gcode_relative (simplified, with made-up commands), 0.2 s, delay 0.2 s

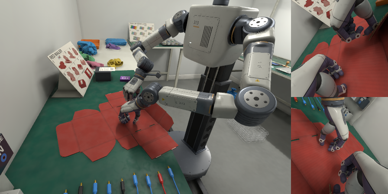R 477 -57 39, 7 2 -100, 92 39 7, 5, tips 16 17 107, 19 31 83, 6 44 74, -10 40 66, -22 39 60. L 533 48 18, 0 0 -100, -54 84 0, 20, tips 15 -29 125, 21 -64 125, 4 -65 125, -12 -65 122, -28 -67 109. Base. Camera 773 556 496, -45 -73 -52, -87 49 6

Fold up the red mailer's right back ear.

T1 G91 G1 X15.7 Y-16.7 Z8.0 A0.1 B0.0 C3.0 S5.6
T2 G91 G1 X0.0 Y0.0 Z0.0 A0.0 B0.0 C0.0 S24.4
T2 M100 (index) 0.0 0.1 1.0
